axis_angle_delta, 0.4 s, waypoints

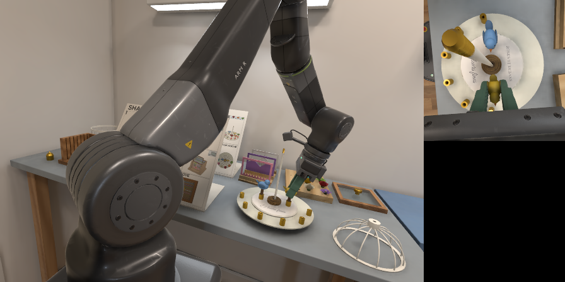R 470 -260 878, 2 31 -95, 100 -7 0, 20. Base. Camera -157 -174 1162, 93 26 -25, 29 -95 9

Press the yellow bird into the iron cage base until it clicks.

position: 0.0 0.0 0.0; rotation: -0.10 -0.11 0.99 0.8; gripper: 3.3
base: 0.0 0.0 0.0
